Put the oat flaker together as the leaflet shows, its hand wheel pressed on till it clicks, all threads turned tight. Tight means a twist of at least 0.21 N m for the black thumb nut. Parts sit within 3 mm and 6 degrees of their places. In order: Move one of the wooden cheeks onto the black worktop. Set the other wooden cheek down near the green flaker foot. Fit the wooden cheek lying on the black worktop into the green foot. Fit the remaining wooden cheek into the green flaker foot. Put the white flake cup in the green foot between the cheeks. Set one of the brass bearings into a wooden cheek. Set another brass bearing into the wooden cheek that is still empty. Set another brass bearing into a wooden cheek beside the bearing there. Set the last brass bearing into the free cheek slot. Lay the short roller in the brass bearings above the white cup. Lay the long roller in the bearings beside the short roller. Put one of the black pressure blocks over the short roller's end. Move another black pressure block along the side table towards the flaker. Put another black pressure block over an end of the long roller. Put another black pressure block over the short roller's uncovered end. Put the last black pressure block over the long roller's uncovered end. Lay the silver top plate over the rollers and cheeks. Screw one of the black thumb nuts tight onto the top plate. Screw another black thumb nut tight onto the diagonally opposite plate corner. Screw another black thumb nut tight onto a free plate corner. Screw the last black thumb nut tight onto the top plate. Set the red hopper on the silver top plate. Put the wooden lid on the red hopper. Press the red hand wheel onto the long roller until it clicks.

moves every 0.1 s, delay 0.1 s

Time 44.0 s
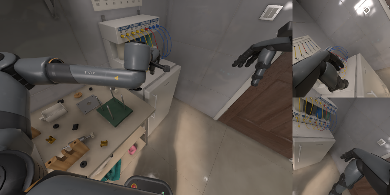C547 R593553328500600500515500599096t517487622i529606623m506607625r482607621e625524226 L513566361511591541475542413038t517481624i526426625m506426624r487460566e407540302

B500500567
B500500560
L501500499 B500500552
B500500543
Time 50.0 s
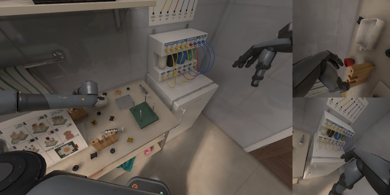C547 R593553328500600500515500599096t517487622i529606623m506607625r482607621e625524222 L392626353439571466546497411054t517488624i527418625m506418624r487460566e387547281

hold
hold
hold
hold
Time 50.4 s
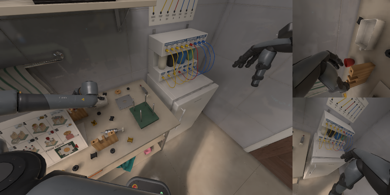C547 R593553328500600500515500599096t517487622i529606623m506607625r482607621e625524222 L392626353439571466546497411054t517488624i527418625m506418624r487460566e387547281

hold
L499500500
L498500501
hold
hold
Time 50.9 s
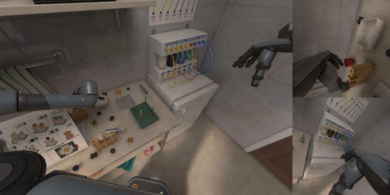C547 R593553328500600500515500599096t517487622i529606623m506607625r482607621e625524222 L392626354439571466546497411054t517488624i527418625m506418624r487460566e387547281

hold
L506512504t500494500i500505500m500505500
L510525508
L506529506t500494500i500505500m500505500
L499527502501500500500t500496500i500505500m500505500e505510508
